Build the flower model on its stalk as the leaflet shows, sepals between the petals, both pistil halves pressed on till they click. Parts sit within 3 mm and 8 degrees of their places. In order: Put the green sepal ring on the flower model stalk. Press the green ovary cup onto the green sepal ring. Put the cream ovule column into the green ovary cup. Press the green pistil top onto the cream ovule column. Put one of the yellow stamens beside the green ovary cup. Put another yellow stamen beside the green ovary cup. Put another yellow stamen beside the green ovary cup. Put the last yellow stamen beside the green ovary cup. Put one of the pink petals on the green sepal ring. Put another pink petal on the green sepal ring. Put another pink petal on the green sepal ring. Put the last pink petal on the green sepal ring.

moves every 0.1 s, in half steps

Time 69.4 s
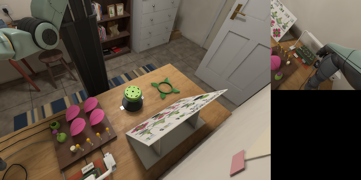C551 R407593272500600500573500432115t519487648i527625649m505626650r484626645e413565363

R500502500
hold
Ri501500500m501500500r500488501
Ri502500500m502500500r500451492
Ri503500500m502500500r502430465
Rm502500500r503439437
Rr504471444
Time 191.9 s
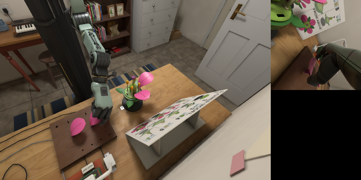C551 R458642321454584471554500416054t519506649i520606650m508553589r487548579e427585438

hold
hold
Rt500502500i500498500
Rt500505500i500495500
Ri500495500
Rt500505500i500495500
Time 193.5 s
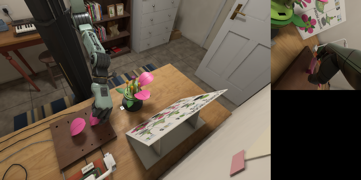C551 R458643321454584471554500416044t519512649i519598650m508553582r487548573e427585438

hold
R500500500m500500496r500501497
R500488500
R503474501m500501497r500501497
R502462504500498500500
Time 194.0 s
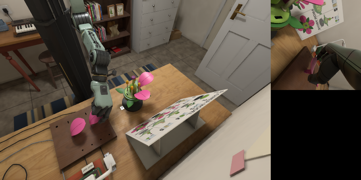C551 R458639321454584471554500416045t520512649i519598650m508554577r487550569e427585438

R503452512500494500500
R509450538501476502500t500511500r500502499
R513452567503456501500
R513452582502446499500
R514450584504442498500
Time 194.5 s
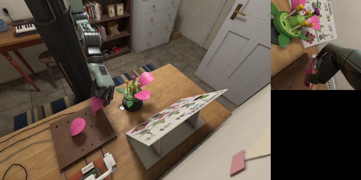C551 R461626333464584459576500435045t520512649i519598650m508554576r487552567e421588450

R517450585504440498500
R518448587504438498500
R518448588504438498500
R517446591504436500500
R525450588504434500500
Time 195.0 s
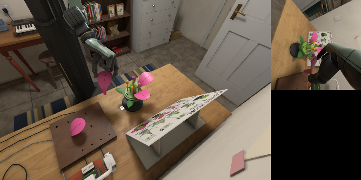C551 R467610357493585448599501488045t519512649i519598650m508554576r487552567e415589463

R539460581506432499500
R559474567506432499500
R580488549504432500500
R580508530505444502500
R561530508505464502500
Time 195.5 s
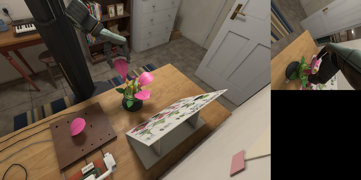C551 R486605374524586455587501549045t519512649i519598650m508554576r487552567e418588454

R537546494504482498500
R516552493
R504542494502498499500
R501520497
hold
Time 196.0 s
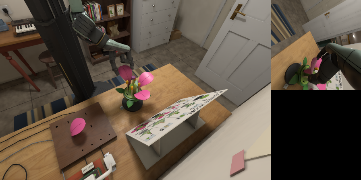C551 R490614373527587458584500554045t519512649i519598650m508554576r487552567e420588452

hold
hold
hold
R498506501
R495508502497502499500
R495510502497502497500
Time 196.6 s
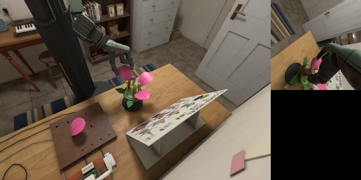C551 R489615373527586457585500553045t519512649i519598650m508554576r487552567e419588453

R498512501
R499512503
R500512500
R500510500
R500506500
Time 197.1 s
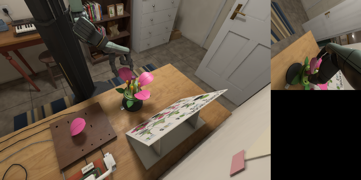C551 R489617373527586457585500553045t519512649i519598650m508554576r487552567e418588454

hold
hold
R500492500
R500482500
hold
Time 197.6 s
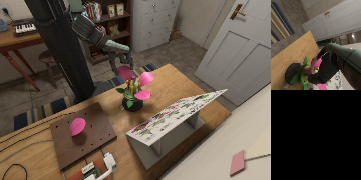C551 R489615373527586456585500553045t519512649i519598650m508554576r487552567e419588454

R500498500
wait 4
R500504500
R500508500
R500510500
R500512500
